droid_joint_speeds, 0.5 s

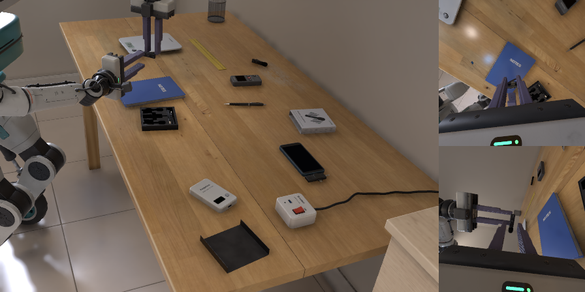R joints 59 30 -87 88 15 20 -43, 514 110 145, 26 97 0, 0 0 -100, 30. L joints 117 25 -125 79 -61 75 120, 538 175 159, 0 0 -100, 98 -22 0, 25. Torso joints 283. Base. Camera 967 -1305 817, -10 83 -55, 98 17 7

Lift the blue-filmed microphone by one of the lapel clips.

[0.00, 0.00, 0.00, 0.00, 0.00, 0.00, 0.00, 0.76, 0.00, 0.00, 0.00, 0.00, 0.00, 0.00, 0.00, 1.00, 0.000, 0.000, 0.000, -0.065]
